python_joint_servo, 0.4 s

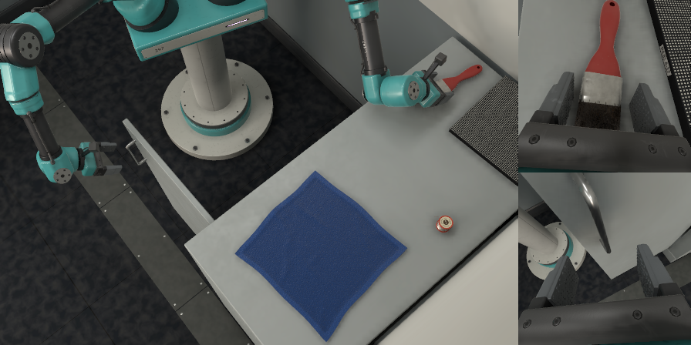R joints 35 47 94 35 64 35, 489 -418 773, 4 84 -55, 100 -4 0, 72. L joints 12 51 78 -81 77 -49, 726 553 950, -12 81 -58, 99 15 0, 68. Camera 1367 -160 2350, -38 9 -92, 35 93 -6
right.servo_j([0.603, 0.819, 1.649, 0.607, 1.123, 0.606])
right.gripper.move(0.072)
left.servo_j([0.205, 0.893, 1.363, -1.408, 1.339, -0.860])
left.gripper.move(0.068)

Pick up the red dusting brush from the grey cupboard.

right.servo_j([0.648, 0.794, 1.580, 0.562, 1.218, 0.635])
right.gripper.move(0.078)
left.servo_j([0.211, 0.902, 1.365, -1.413, 1.333, -0.849])
